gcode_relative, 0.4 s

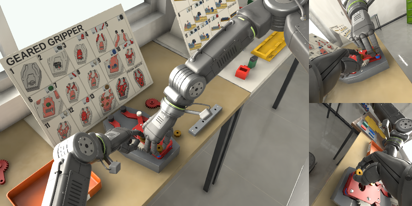R 436 -44 78, 0 -2 -100, 23 97 -2, 15, tips 15 25 104, 20 52 105, 6 53 105, -8 34 49, -18 33 44. L 494 2 66, -21 -26 -94, -20 95 -22, 0, tips 27 -65 79, 24 -92 102, 4 -33 53, -8 -32 49, -19 -32 46. Base. Camera 200 315 701, 40 -57 -72, -81 -59 1

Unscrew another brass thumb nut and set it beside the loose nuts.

T1 G91 G1 X-0.4 Y0.1 Z-0.4 A0.2 B0.0 C45.3 S0.4
T1 M100 (thumb) -0.9 0.0 0.0
T1 M100 (ring) 0.1 0.9 -1.6
T1 M100 (little) -0.2 1.0 -0.6
T2 G91 G1 X-0.1 Y-0.3 Z0.0
